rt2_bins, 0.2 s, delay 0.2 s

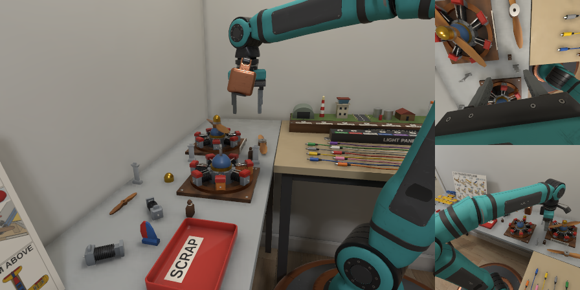R 438 152 168, 0 -1 -100, -49 -87 1, 66. Camera -307 548 341, 88 -34 -32, -37 -93 -3

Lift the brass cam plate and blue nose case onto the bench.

0 103 158 128 128 128 125 101
